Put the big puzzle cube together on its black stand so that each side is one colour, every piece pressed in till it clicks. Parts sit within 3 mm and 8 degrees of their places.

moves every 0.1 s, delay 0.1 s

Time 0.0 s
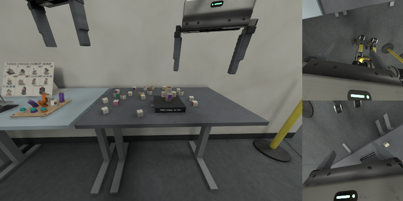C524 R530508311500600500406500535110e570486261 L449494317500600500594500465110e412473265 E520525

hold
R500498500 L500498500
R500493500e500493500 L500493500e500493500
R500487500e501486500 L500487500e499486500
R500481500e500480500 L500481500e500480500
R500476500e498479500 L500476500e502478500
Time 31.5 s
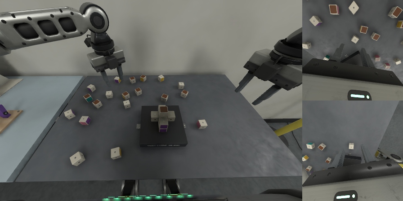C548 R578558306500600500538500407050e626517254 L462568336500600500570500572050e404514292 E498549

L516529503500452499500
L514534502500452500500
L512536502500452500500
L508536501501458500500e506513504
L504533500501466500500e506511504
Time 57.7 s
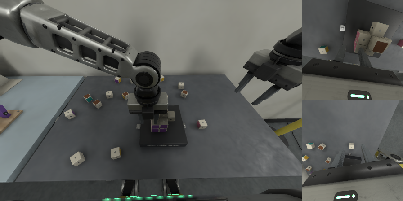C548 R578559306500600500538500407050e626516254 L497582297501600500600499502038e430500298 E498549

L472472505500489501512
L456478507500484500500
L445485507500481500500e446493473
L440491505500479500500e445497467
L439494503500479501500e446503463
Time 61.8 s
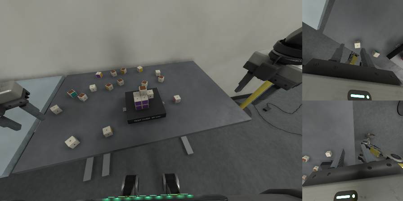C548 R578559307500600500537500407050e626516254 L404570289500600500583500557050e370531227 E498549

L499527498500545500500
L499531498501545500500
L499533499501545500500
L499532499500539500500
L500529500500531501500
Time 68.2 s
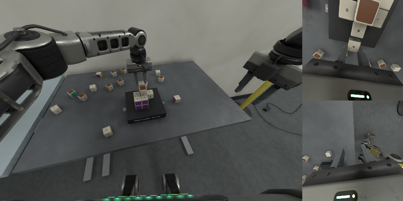C548 R578559307500600500537500407050e626516254 L486585357500600500402500479030e437523304 E498549

L500514498e501503501
L500525496
L501523496
L500514496
L501506492
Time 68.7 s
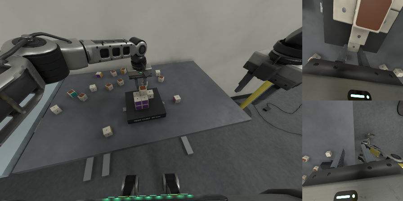C548 R578559307500600500537500407050e626516254 L486593356500600500402500479030e437526304 E498549

L502501488
L503500488
L502500491499500500515
L501500496499500500509
L500500499
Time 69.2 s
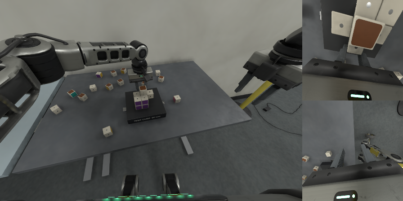C548 R578559307500600500537500407050e626516254 L487594351500600500402500479032e433526304 E498549

hold
L500500501
L498500509498500500500
L497500516495500499500
L498500512493500499500
L500500503494500499469
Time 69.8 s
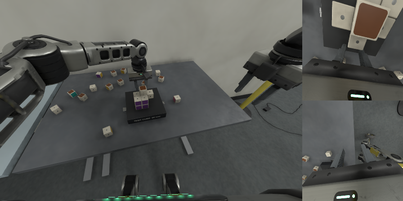C548 R578559307500600500537500407050e626516254 L486594354501600496402500479039e437527304 E498549

L500500500497500499500
L500500500
L500500500
L501500498
L501500492
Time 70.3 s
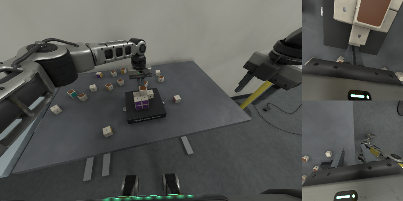C548 R578559307500600500537500407050e626516254 L486594355502600490402500479007e440529305 E498549

L502500486
L503500486
L502500490
L502500494e497495500
L502500494
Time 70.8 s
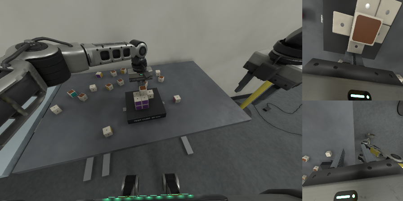C548 R578559307500600500537500407050e626516254 L487594350502600491402500479007e436528304 E498549

hold
hold
hold
L501501502
L497500509498498500500
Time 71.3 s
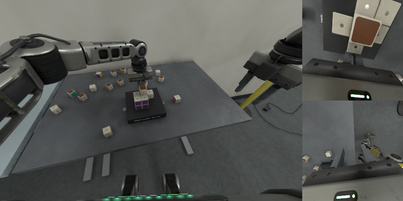C548 R578558307500600500537500407050e626516254 L487594350502600492402500478007e435526304 E498549

L487497512499487501500
L477495510501474502540
L468496509502463503540
L463498510502456504526e476494495
L461500511502454504500e478494495
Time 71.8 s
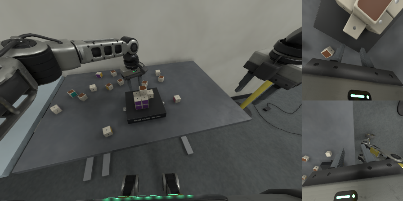C548 R578558307500600500537500407050e626516254 L476592355502600493420497439050e431526304 E498549

L460500510503454503500e477495495
L460500510503454502500e477494493
L460499510503453502500
L461499510503453501500
L461500510503454501500
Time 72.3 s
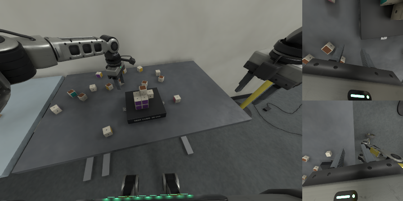C548 R578558307500600500537500407050e626516254 L454592361500600500496500400050e419523300 E498549

L461501510503454500500
L461501510504453500500e485499493
L461500510504453499500e487497494
L461499510504454498500e488499494
L460500510504454498500e490501495
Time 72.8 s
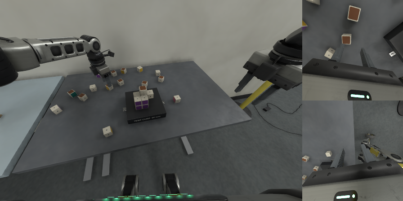C548 R578559307500600500537500407050e626516254 L433593366499600506574505433050e411524297 E498549

L461500510504454497500e492501496
L461500510505454497500
L462500509504455496500
L466500508504460496500
L473501507503468497500
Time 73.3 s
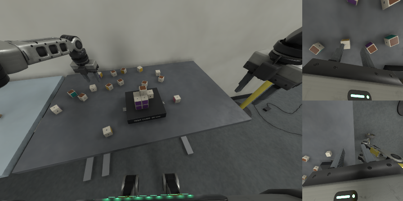C548 R578559307500600500537500407050e626516254 L412592371498599512599501513050e406525294 E498549

L485506504502482499500
L496510502
L500508501
hold
hold
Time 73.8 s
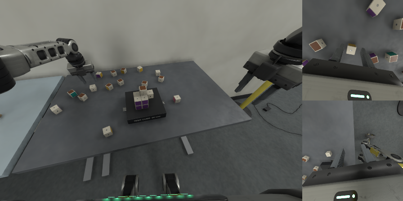C548 R578559307500600500537500407050e626516254 L406596373496599513594499535050e407528295 E498549

hold
L499510500
L499520500
L500520500
L500513500
L501507500
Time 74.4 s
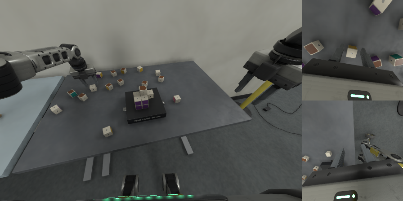C548 R578559307500600500537500407050e626516254 L406601373496599513594499534050e408531295 E498549

L500505500500500500470
hold
hold
hold
L500498500
L501486500500502500500e497488499
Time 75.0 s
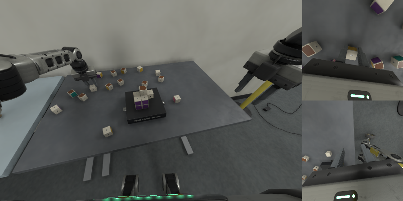C548 R578559307500600500537500407050e626516254 L406604373496599513594499534030e409533296 E498549

L503471499500504500500
L509457497499509500500
L518449495499513500500
L527448492498516500500
L535453488498518500500e498471496
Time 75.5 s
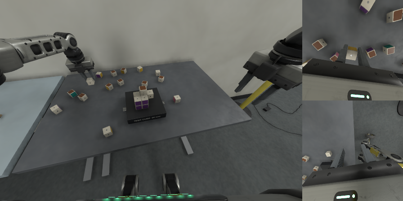C548 R578559307500600500537500407050e626516254 L410587372498599513598499522030e405522293 E498549

L542460487498520500500e501475496
L547465485498521500500e503481497
L551472484499522500500e506485501
L553478484499523500500e510487503
L555484483499523500500e513490505
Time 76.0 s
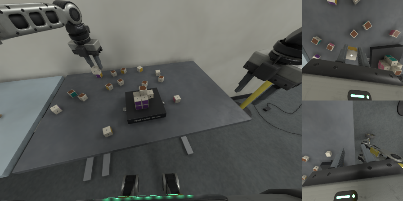C548 R578559307500600500537500407050e626516254 L433566365502599511599500485030e405510292 E498549

L557489483499523500500e517492507
L557494483499523500500e519495508
L558498483499524499500e522498510
L558503483499523499500e525500511
L558506485500522499500e528502511
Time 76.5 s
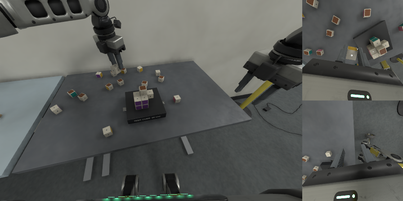C548 R578559307500600500537500407050e626516254 L464560355506600508583500444030e415506296 E498549

L558508486501522499500e530504511
L558510487501522499500e534506511
L558512488501521498500e538508511
L557516489501520498500e539512509
L553523488501521498500e538514507
